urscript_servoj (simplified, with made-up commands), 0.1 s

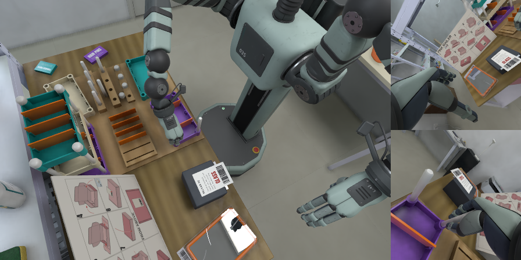R joints 116 9 54 91 18 -24 -75, 472 77 878, -4 -1 -100, 10 99 -1, 5, tips 12 29 105, 18 48 106, 3 46 105, -10 41 102. L joints 160 -3 -86 109 -76 -30 -19, 341 447 1118, 0 0 -100, -100 0 0, 81, tips 13 10 103, 18 -89 104, 3 -89 105, -11 -90 102. Torso joints 651. Base. Camera 631 345 1576, -30 -33 -90, -84 54 8
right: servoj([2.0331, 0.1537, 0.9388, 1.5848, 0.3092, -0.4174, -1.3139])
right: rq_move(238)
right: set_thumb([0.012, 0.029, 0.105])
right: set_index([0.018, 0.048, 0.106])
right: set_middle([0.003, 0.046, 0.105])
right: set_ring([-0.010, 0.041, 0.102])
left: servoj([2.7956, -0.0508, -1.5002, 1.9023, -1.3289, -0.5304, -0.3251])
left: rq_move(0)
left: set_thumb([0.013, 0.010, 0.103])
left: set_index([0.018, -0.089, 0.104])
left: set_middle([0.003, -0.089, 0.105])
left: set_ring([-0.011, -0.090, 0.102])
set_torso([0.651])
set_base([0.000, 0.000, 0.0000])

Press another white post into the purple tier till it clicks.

right: servoj([2.0224, 0.1500, 0.9327, 1.5803, 0.3034, -0.4109, -1.3196])
right: rq_move(255)
right: set_thumb([0.014, 0.038, 0.102])
right: set_index([0.017, 0.040, 0.103])
right: set_middle([0.004, 0.044, 0.104])
set_base([0.000, 0.000, -0.0002])
